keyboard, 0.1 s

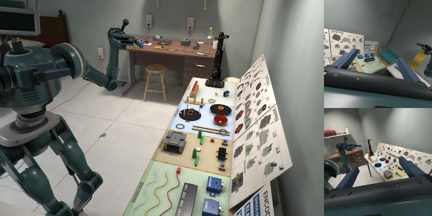R -315 254 689, 71 7 70, 71 -9 -70, 110. L -148 297 1150, 50 7 -87, -85 -18 -50, 110. Base. Camera 1547, 1 49 87, 100 -2 0

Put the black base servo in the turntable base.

B 3 9 0.2
